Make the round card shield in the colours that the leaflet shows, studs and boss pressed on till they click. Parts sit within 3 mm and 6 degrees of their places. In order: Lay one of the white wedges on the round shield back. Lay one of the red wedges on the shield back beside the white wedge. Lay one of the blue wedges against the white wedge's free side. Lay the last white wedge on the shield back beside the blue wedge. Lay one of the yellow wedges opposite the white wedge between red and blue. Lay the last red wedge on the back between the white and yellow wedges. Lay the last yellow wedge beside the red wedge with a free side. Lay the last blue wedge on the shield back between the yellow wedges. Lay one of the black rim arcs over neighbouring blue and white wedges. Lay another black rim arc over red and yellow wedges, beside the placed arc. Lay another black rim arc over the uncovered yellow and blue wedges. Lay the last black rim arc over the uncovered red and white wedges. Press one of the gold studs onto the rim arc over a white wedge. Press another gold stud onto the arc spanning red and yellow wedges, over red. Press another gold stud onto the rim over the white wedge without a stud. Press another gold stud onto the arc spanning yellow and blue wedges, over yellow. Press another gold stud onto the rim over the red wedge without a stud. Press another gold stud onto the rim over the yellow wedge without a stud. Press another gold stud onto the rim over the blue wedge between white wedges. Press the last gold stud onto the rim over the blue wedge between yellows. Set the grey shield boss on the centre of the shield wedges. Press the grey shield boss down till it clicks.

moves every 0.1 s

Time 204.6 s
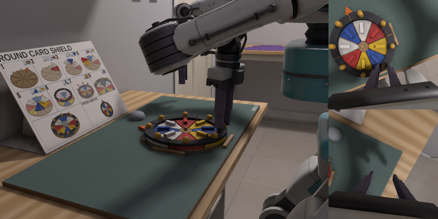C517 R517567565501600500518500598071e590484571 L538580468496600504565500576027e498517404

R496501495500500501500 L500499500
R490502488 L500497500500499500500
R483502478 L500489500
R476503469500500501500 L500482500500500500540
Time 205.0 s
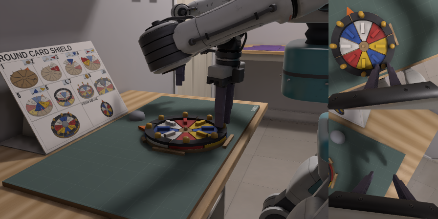C517 R513568560500600500518500598071e586484569 L538577468496600504564499577027e498516404

R471505462501500502500 L498481498500500500540
R467505458501500502500 L495484495500500500540
R465505456500500502500 L486482482499500499540
R466506456 L477479470499500499540
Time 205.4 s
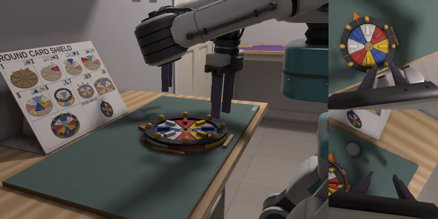C517 R498570543497600501518500598071e571486560 L535569464496600504564500576059e496512400

R467507457500500501500 L471482463499500499540
R466506457500500502500 L469488461499500499540
R467508459 L469492460499500499529
R469508462 L469495460498500499500
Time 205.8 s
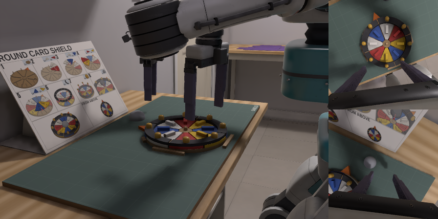C517 R483573524496600500518500598071e557490543 L522563448498600503564499576128e495505377

R475509467501500502500 L468497460
R480509475 L468498460499500499500
R487508485 L469500459499500499500
R493507491 L468501460
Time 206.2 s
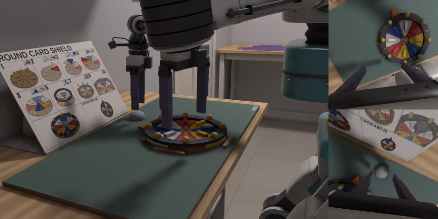C517 R474577513495600501518500598071e549495528 L507562430499600502565499576128e502500354

R497504497 L470503462498500500500
R499502499 L473505465
L477507471499500499500
L482507477
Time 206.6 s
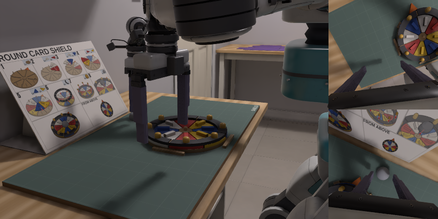C517 R473578512495600501518500598071e549495526 L495564415501600500565499576128e511497341

L489508486
L494507493
L497504497
hold
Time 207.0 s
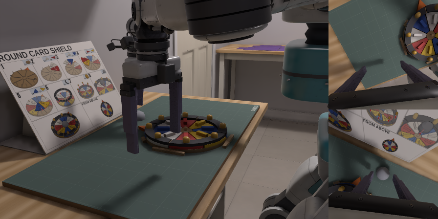C517 R473578512495600501518500598071e549495527 L492567411501600500565499576128e513497339

hold
hold
R500504500
R499509500
R499512500
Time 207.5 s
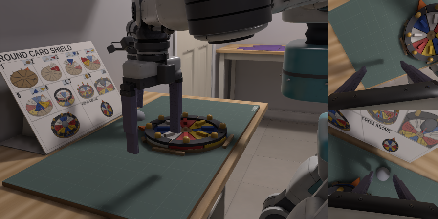C517 R473580512495600501518500598071e549496526 L492567411500600500565500576128e513497339

R499512500
R500514499
R500514499
R500509500
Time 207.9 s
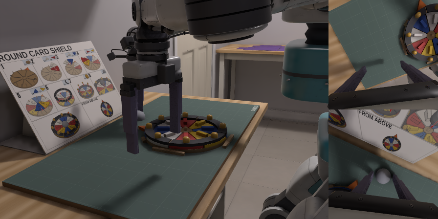C517 R473586512495600501518500598071e548500523 L492567411500600500565500576128e513497339

hold
hold
R500500500499500500497
L500501500
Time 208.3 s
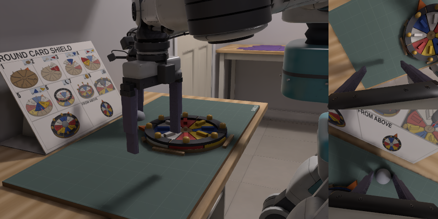C517 R473586512495600501518500598071e549500523 L492567411500600500565500576128e513497339

hold
R500500500500500500497
hold
R500500500500500500497
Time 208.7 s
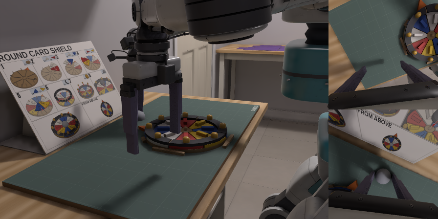C517 R473586512495600500518500598062e549501523 L492567411500600500565500576128e513497339

hold
R500500500500500500497
hold
R499500500500500500497
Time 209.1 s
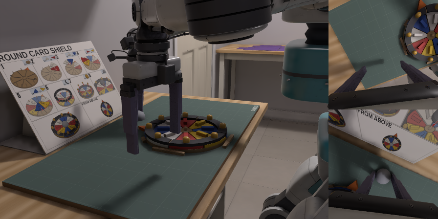C517 R473586512495600500518500598056e549501523 L492567411500600500565500576128e513497339

hold
R500500500500500500497
hold
R500500500501500500497
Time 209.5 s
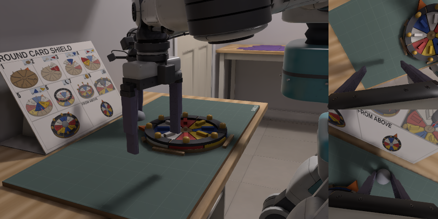C517 R473586512495600501518500598053e549501523 L492567411500600500565500576128e513497339

hold
R500500500
hold
hold
R500485500
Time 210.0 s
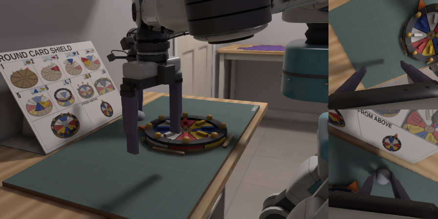C517 R473586512495600501518500598053e548501523 L492567411500600500565500576128e513497339

R501472499
R505472496
R510480490
R520484478
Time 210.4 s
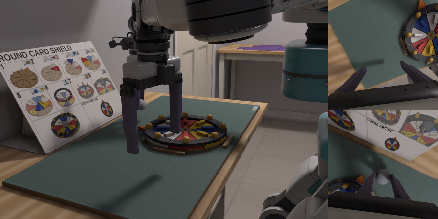C517 R475576509494600501518500598053e550493529 L492567411500600500565500576128e513497339

R531485467e506480519
R537489462 Le499497501
R538494461
R538498460
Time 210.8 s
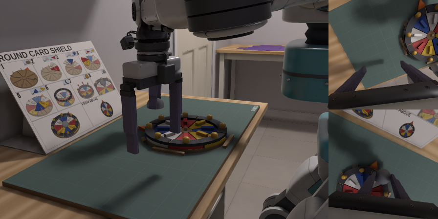C517 R492571491494600502518499598053e552486536 L492567411500600500565500576128e513496339

R538500461
R536502462
R534505464
R528507470
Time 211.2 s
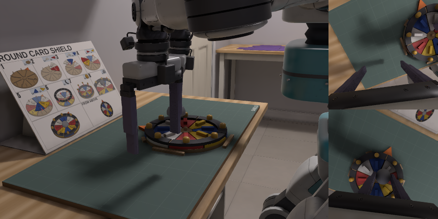C517 R507572475494600502518499598053e552484534 L492567411500600500565500576128e513496339

R521509477
R514509486
R507508493
R503505497
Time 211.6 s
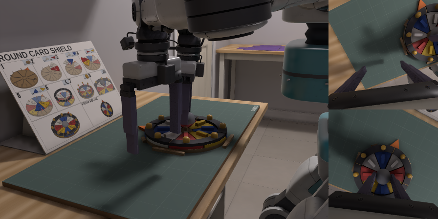C517 R512576469495600501518500598053e550486531 L492567411500600500565500576128e513496339

hold
hold
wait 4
R500501500
R499502500
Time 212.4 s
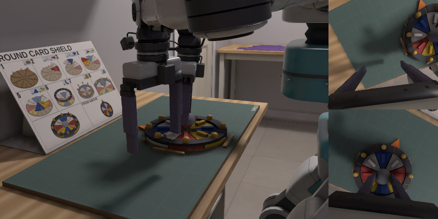C517 R512576469495600501518500598053e550486531 L492567411500600500565500576128e513496339

R499504500
R500505500
R500504500
R500504500
